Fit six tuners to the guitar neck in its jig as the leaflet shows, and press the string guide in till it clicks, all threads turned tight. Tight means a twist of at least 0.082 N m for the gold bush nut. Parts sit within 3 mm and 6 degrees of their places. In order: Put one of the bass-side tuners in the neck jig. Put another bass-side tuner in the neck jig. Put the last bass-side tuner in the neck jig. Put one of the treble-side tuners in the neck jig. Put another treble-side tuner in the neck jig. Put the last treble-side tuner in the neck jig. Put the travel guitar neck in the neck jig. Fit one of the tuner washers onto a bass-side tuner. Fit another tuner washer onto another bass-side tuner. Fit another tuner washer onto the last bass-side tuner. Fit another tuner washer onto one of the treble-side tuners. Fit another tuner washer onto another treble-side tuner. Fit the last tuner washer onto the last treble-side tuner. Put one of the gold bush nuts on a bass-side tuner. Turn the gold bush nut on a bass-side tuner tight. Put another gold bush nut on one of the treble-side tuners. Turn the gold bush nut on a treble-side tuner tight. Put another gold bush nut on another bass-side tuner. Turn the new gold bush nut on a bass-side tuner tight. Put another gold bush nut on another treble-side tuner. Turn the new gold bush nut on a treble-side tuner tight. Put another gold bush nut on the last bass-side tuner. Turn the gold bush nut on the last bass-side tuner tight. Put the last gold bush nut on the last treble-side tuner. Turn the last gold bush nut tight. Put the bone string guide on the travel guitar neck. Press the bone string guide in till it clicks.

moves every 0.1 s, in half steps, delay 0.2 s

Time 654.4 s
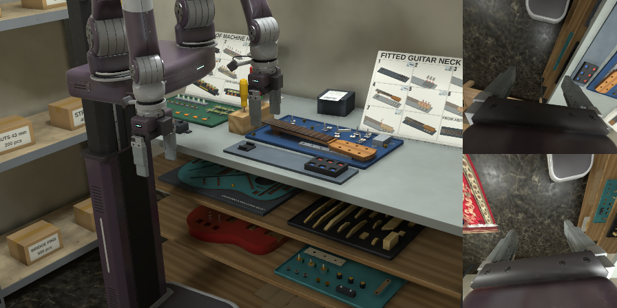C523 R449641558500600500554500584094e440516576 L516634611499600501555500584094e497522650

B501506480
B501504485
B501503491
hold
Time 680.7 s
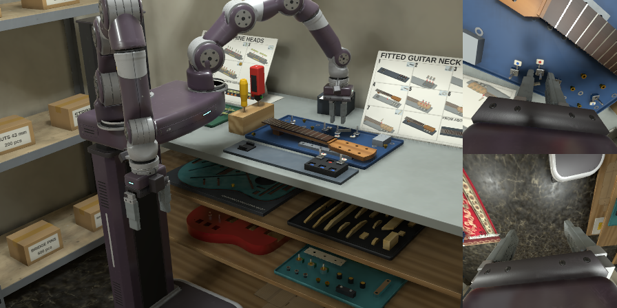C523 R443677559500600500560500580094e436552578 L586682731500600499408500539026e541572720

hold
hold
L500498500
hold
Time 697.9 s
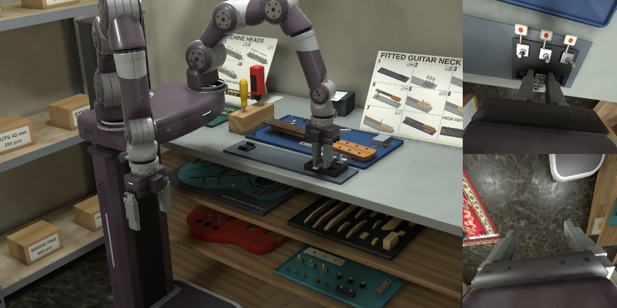C523 R443677559500600500560500580094e436552578 L560687654499600499577500436026e531567671

L501462502
L501478502
hold
hold
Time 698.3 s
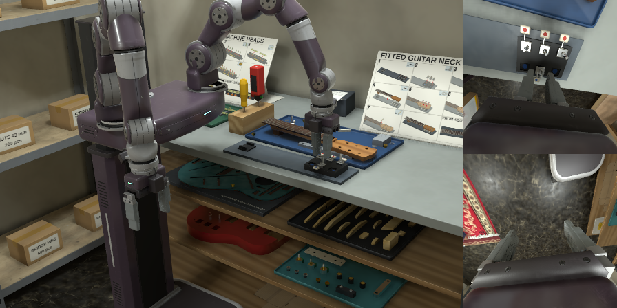C523 R443677559500600500560500580094e436552578 L560678654500600499577500436026e528562673

hold
L503486524500498500500
L506474550
L512474579500496500500
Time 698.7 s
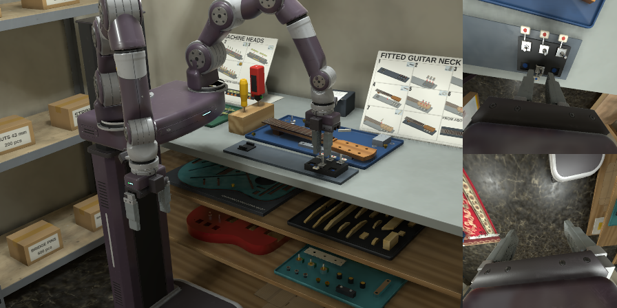C523 R443677559500600500560500580094e436552578 L560678654499600499577500436026e528561674

L515480600
L515490612502496499500
L518496617502494499500
L519498619503494501500
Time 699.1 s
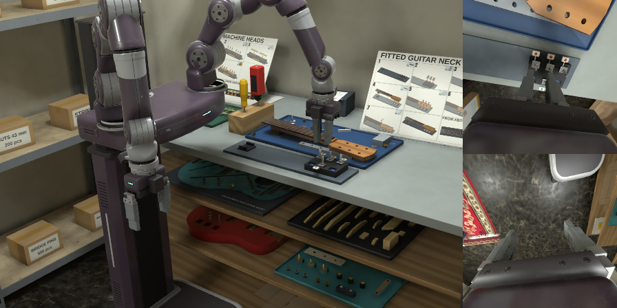C523 R443677559500600500560500580094e436552578 L563673672499600499578500438026e528557686

L517500618503494501500
L517500618502494499500
L518498620502496499500
L518498620502496499500
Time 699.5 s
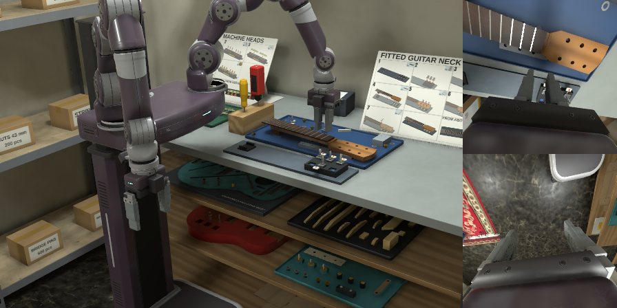C523 R443677559500600500560500580094e436552578 L568673697499600499581500441026e531557701

L517502618504494500500
L516510614504494500500
L516520605502496499500
L513528588502496499500
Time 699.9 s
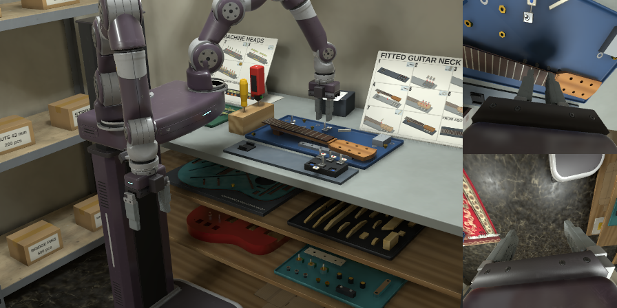C523 R443677559500600500560500580094e436552578 L572674722499600499583500444026e532561716

L509534569
L506530550503498498500
L503522533
L502510515502498499500
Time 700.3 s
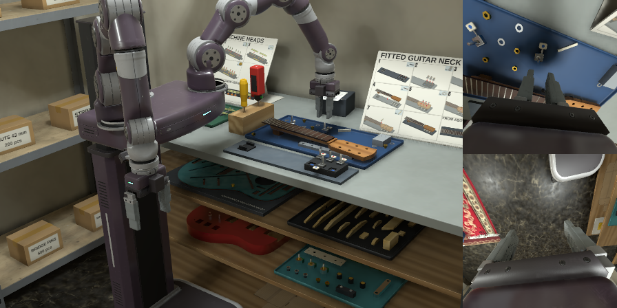C523 R443677559500600500560500580094e436552578 L575680739499600499584500446026e535568725

hold
hold
hold
hold
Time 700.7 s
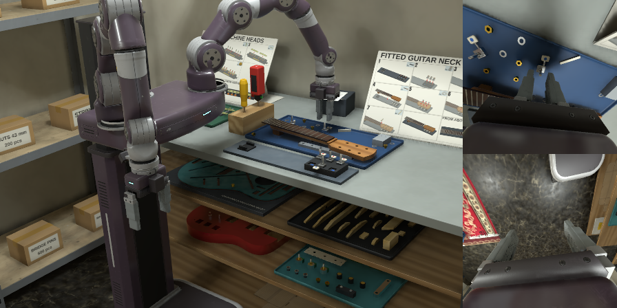C523 R443677559500600500560500580094e436552578 L576682742500600500585500447026e536570726

hold
hold
L497498499
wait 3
L500516500500502500500
L502536499
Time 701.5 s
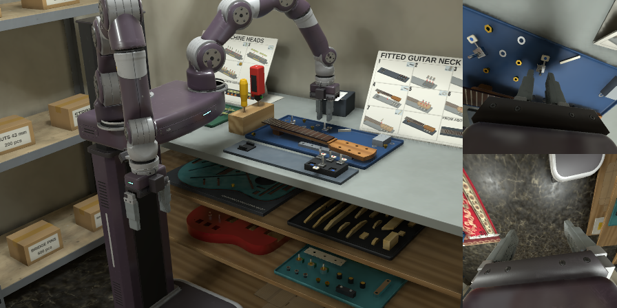C523 R443677559500600500560500580094e436552578 L575682742500600500585500447026e536570726

L502538499500502500500
L501528502
L498522501
L497520499
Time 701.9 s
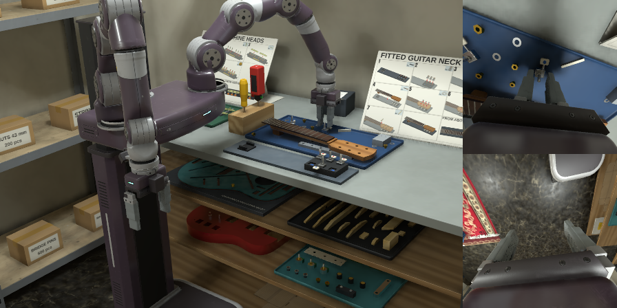C523 R443677559500600500560500580094e436552578 L576690742500600500584500446026e539575727

L497510499
hold
hold
hold
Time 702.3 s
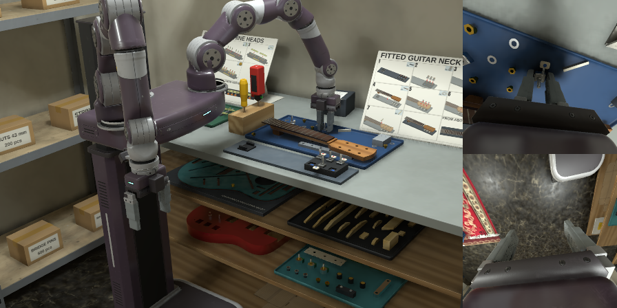C523 R443677559500600500560500580094e436552578 L576693742500600500584500446026e540578728

L498498501500500500487
hold
hold
L497498499
hold
L497498499500500500504
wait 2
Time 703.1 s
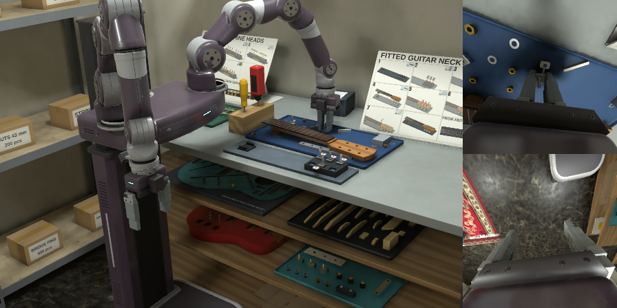C523 R443677559500600500560500580094e436552578 L576693742500600500584500446020e540578728

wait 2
L496474493499494498500
L493448481499482498500
L487436454498454501500
L480440431497428502500
L476450417496414500500
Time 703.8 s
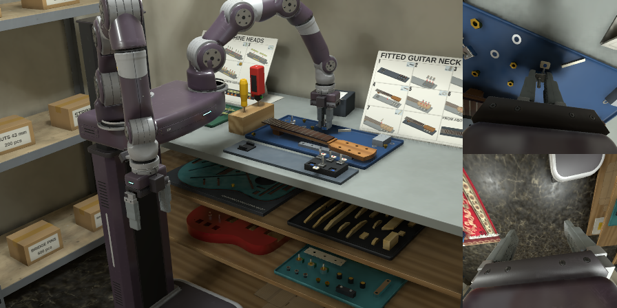C523 R443677559500600500560500580094e436552578 L575686739501600500589499455020e537570724

Re498500501 L474464413494410501500e487454454
L474478413493408504500
L474490413493408504500
L474498413493408504500
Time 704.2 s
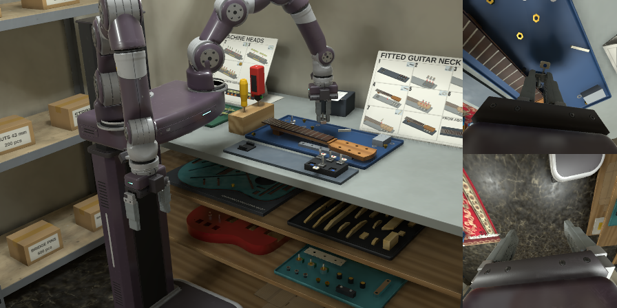C523 R443677559500600500560500580094e436552578 L570677721501600498598500517020e533560713

L476498412495408503500
L476498412493410504500
L473498411493408504500
L474498413494408506500
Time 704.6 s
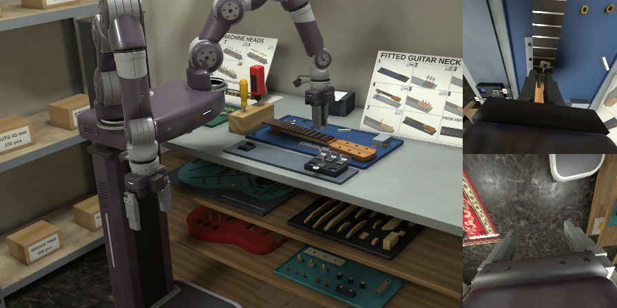C523 R443677559500600500560500580094e436552578 L565676703500600496565503576020e532557703

L476498412492410507500
L476498412492410507500
L476498412492410507500
L475498415493410509500
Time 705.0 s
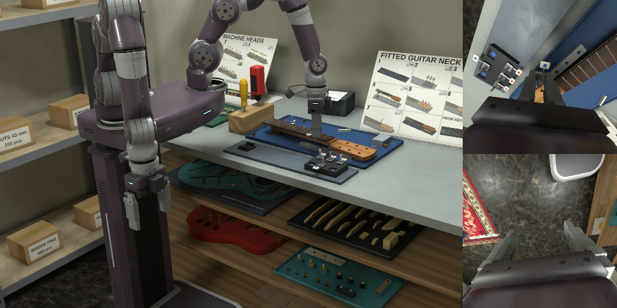C523 R443677559500600500560500580094e436552578 L560676684501600493503507600020e530556692

L477498418493414509500
L480498428493426509500
L482502443494442506500
L490512464495464503500
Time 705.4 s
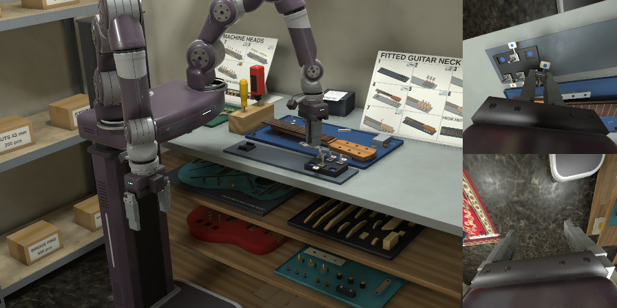C523 R443677559500600500560500580094e436552578 L555676666500600491442508581020e528555681

L494522482497480502500
L499528494
L500526500500498500500
L501516502
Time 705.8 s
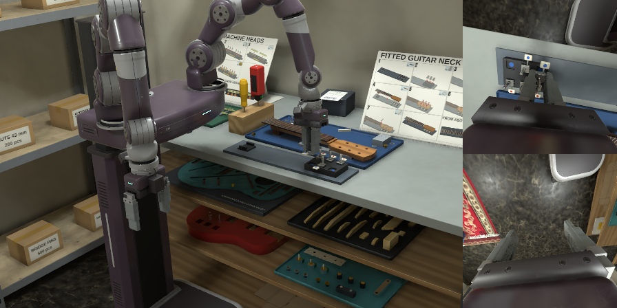C523 R443677559500600500560500580094e436552578 L553680659500599489424507564020e529559677

hold
L498498501
hold
L498500501
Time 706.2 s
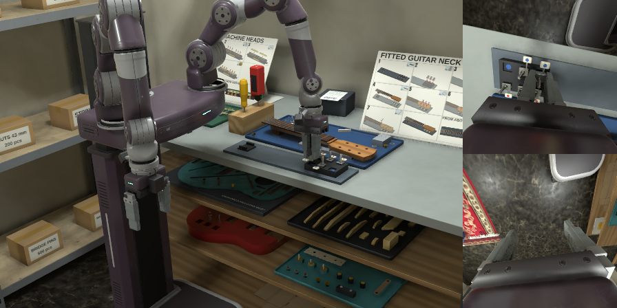C523 R443677559500600500560500580094e436552578 L553683659500599489423507564020e530561677

L498512501
L499522503
L500516504
L500504507
L500502507503500501500
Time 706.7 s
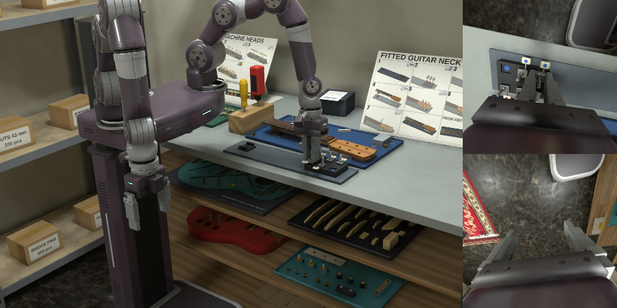C523 R443677559500600500560500580094e436552578 L553686659500599489423507564020e531564676

L498502504507500500500
L497502499513500502500
L497502499515500502500
L500500500512500500500
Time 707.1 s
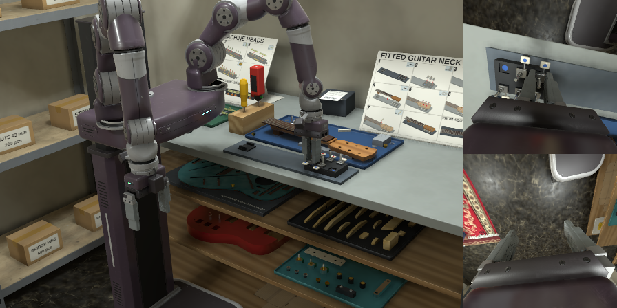C523 R443677559500600500560500580094e436552578 L553687660500600492423505564020e533564674

L498498501504500500500
L498498501
hold
hold
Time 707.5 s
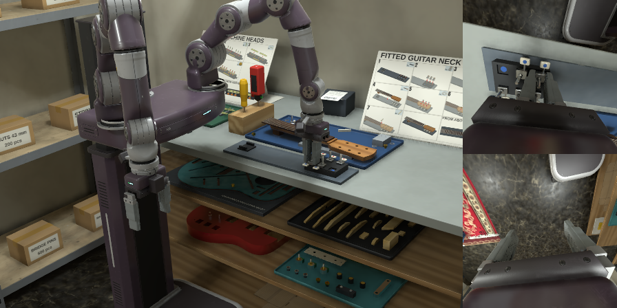C523 R443677559500600500560500580094e436552578 L553687660499600499423500564020e533564672

hold
L498500501500500500510
L498502501500500500506
hold
L500496500
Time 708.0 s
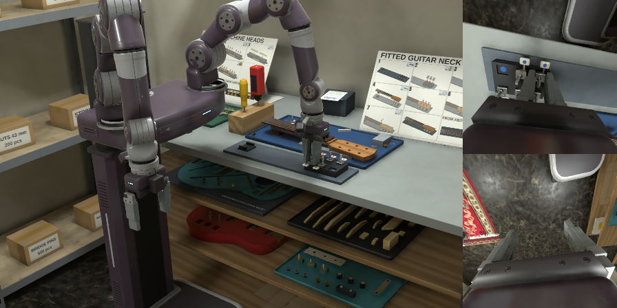C523 R443677559500600500560500580094e436552578 L553687660499600499423499564030e533564671

L499474503
L499454503
L497452502
L498462501
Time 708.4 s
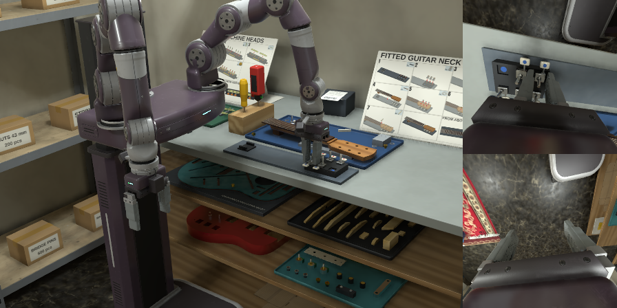C523 R443677559500600500560500580094e436552578 L553684660499600499423500564026e530560673

L498480501
hold
hold
L499498503
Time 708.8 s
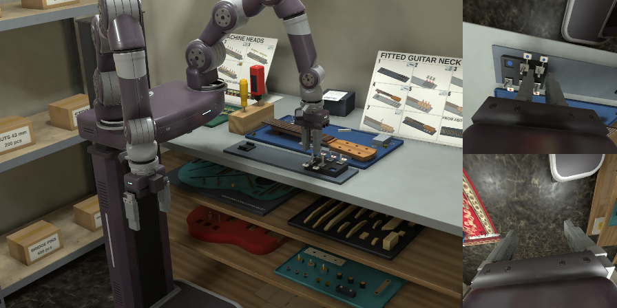C523 R443677559500600500560500580094e436552578 L553678660499600499423500564026e528557674

hold
hold
hold
hold
L499498503
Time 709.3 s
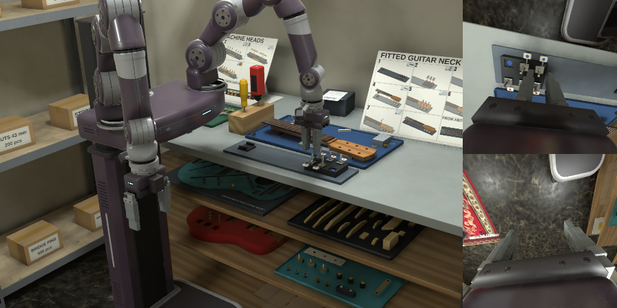C523 R443677559500600500560500580094e436552578 L553678660499600499423499564026e528557674

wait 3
L505486525500514500500
L512474551500532500500
L519474579499548498500
L524482602501562497500
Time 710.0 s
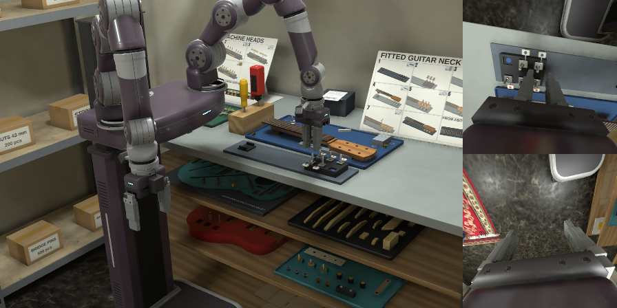C523 R443677559500600500560500580094e436552578 L554675665499600499431500572026e528554678

L529490615502570499500
L531496619502574499500
L531500619502574499500
L529500620503574498500
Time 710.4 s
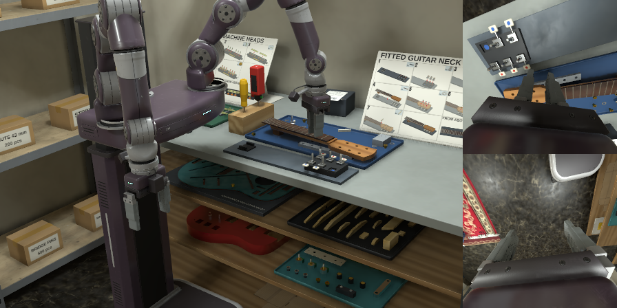C523 R443677559500600500560500580094e436552578 L561673688499600498474501597026e530553694

L529498620503574498500
L529498620503574498500
L529498620503574498500
L525498620504574500500
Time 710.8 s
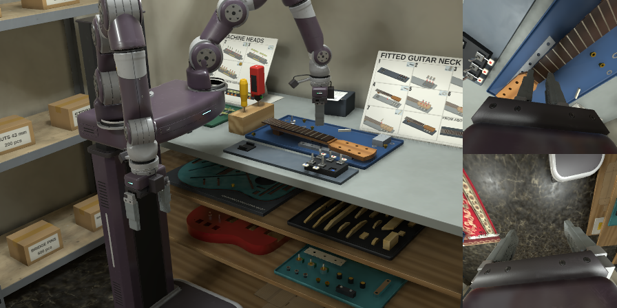C523 R443677559500600500560500580094e436552578 L568673713500600498528502596026e533555709

L510498615504574500500
L490498608503572498500
L462500600503572498500
L439502592502570499500
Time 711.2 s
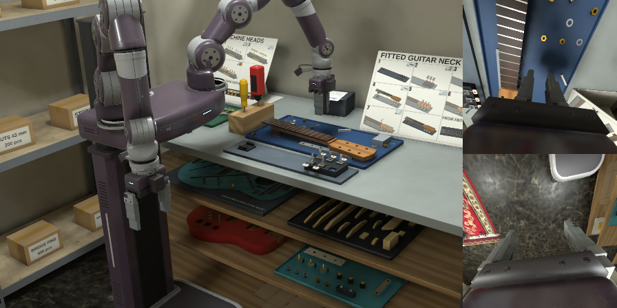C523 R443677559500600500560500580094e436552578 L570673737500600499574501567026e532558724

L426510583503566501500
L424520576504560500500
L432530562503552501500
L445536549503542501500
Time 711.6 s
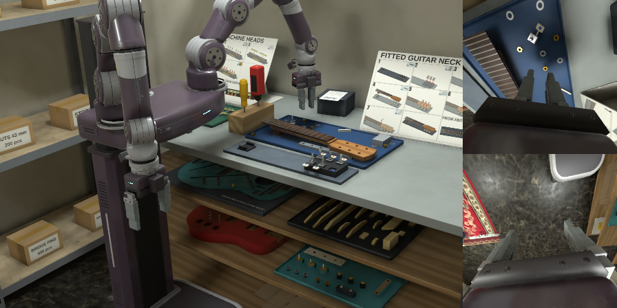C523 R443677559500600500560500580094e436552578 L557675755500600499597500524026e526559735

L460532535503530501500
L474524523502518499500
L486512511500508500500
hold
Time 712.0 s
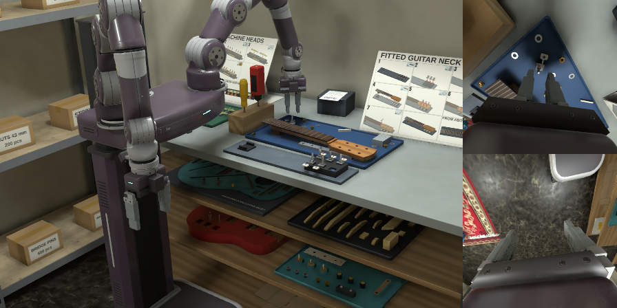C523 R443677560500600500560500580094e436552578 L548682763500600499600500501026e523563743

hold
hold
hold
hold
L499498498
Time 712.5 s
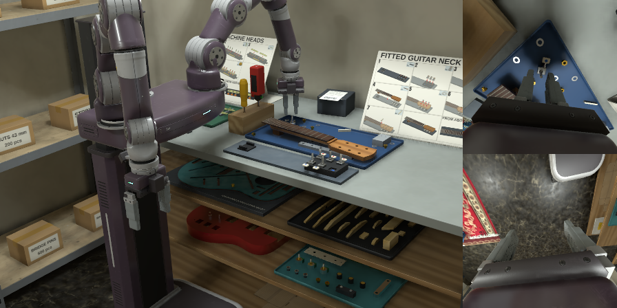C523 R443677559500600500560500580094e436552578 L547683763500600499600500500026e523563743

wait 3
L502516496502502499500
L506532494503504501500
L507534496
L503530498500502500500
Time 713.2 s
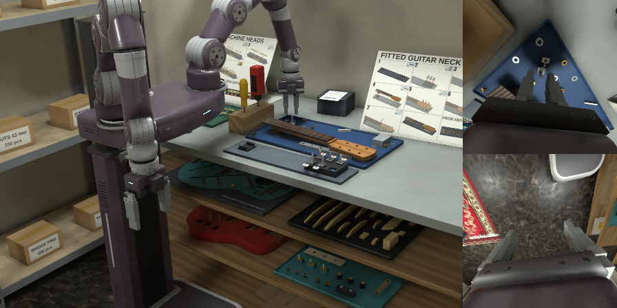C523 R443677559500600500560500580094e436552578 L548685763500600500600500499026e525566744

L499526498
L497520499
L498510501
hold
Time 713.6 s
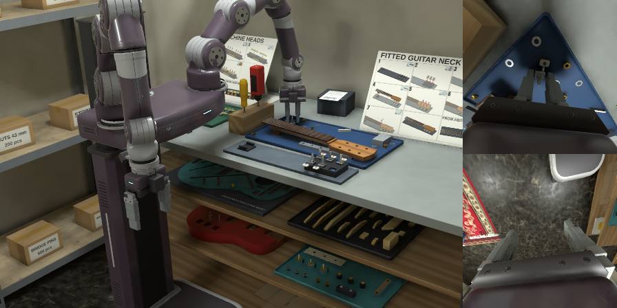C523 R443677559500600500560500580094e436552578 L549692762499600500600501498026e527571745

hold
L499498498500500500487
hold
hold
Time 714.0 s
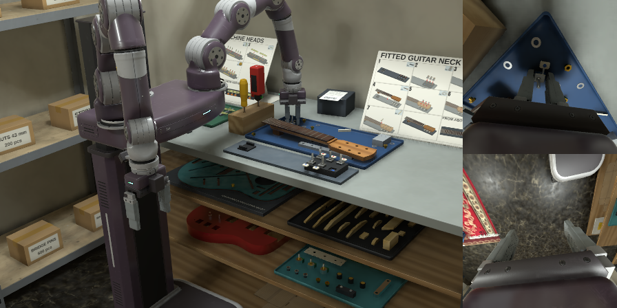C523 R443677559500600500560500580094e436552578 L549693763500600500600500498025e528571745

L497498499
hold
L497498499502500499504
hold
hold
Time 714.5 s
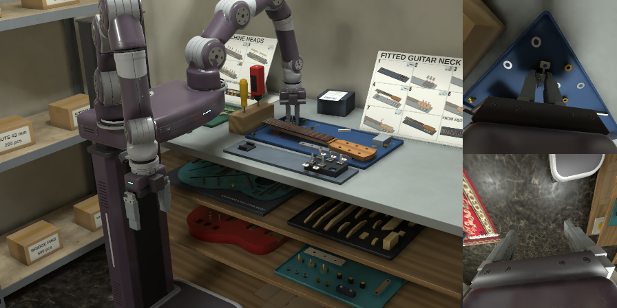C523 R443677559500600500560500580094e436552578 L549693763500600501600500497020e528571745

hold
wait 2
L503474493499496498500
L508450482497488499500
L516436453498470501500
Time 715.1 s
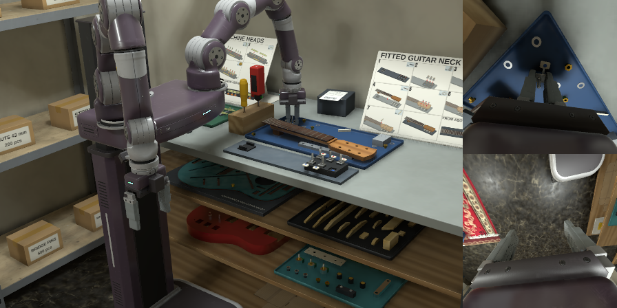C523 R443677560500600500560500580094e436552578 L549691762500600501600500499020e527569744

L528432425496450500500
L535436407496440500500
L538444400494434501500
L540460395494430501500
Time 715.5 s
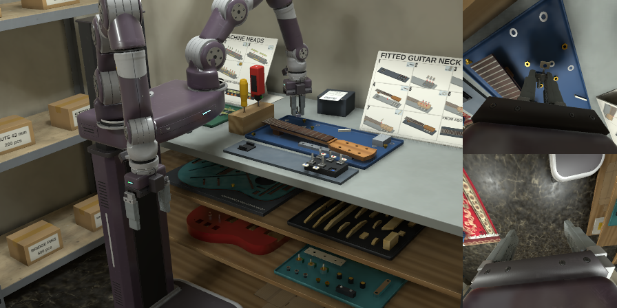C523 R443677559500600500560500580094e436552578 L555677748500600500595500531020e526558732

L542474391492428502500
L545486387492426502500
L545494385492424502500
L544498383492424502500
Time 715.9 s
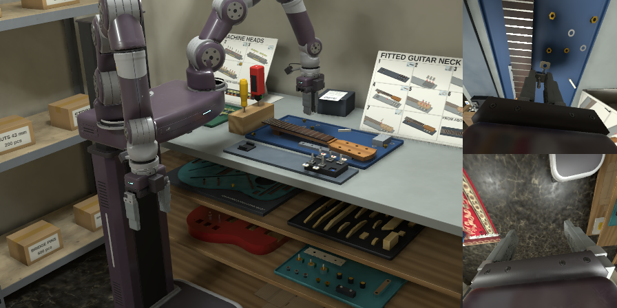C523 R443677559500600500560500580094e436552578 L564671725499600497566503575020e529554717

L543498384492424502500
L538498384493424504500
L530498382493426504500
L517498380493428504500
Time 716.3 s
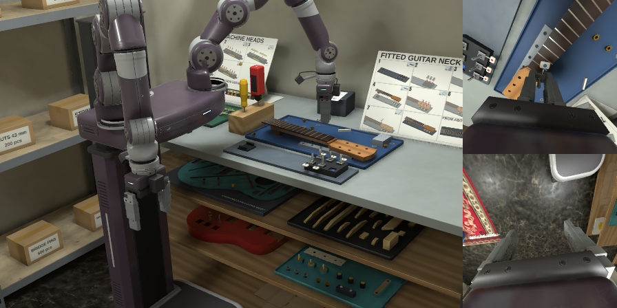C523 R443677559500600500560500580094e436552578 L573671701499600494515506599020e534556703

L504498381493430504500
L490496382494434506500
L478498381494438506500
L472500382494440506500
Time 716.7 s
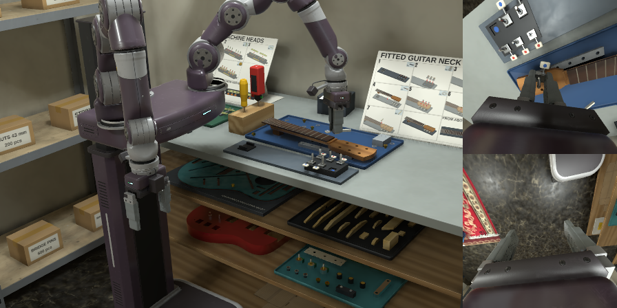C523 R443677559500600500560500580094e436552578 L575671675500600491464508593020e534557689

L472504391492444507500
L478518413494456506500
L484530438496468505500
L490536464497480502500
